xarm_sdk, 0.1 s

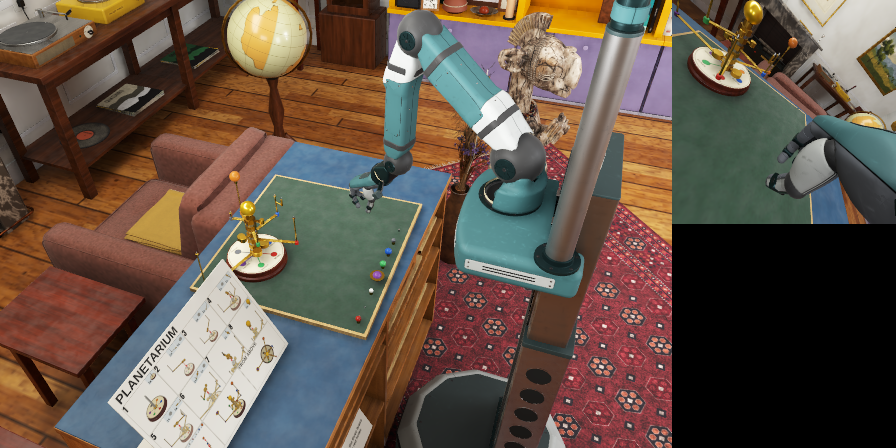R 468 -140 156, -1 -5 -100, 96 -29 0, 10, tips 15 29 125, 15 65 126, 6 44 75. Base. Camera 12 1090 1241, 30 -69 -66, -93 -37 -4
arm.set_servo_cartesian([468.1, -140.1, 155.9, 179.9, 2.9, 73.2])
arm.set_gripper_position(93)
arm.move_thumb(15.3, 28.7, 125.0)
arm.move_index(15.3, 64.7, 125.5)
arm.move_middle(6.5, 43.7, 74.7)
base.move(0.0, 0.0, 0.0)

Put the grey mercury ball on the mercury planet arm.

arm.set_servo_cartesian([413.8, -152.2, 123.1, 179.9, 3.6, 69.7])
arm.set_gripper_position(97)
arm.move_thumb(15.5, 28.8, 125.0)
arm.move_index(14.6, 65.1, 125.6)
arm.move_middle(6.4, 43.6, 74.7)
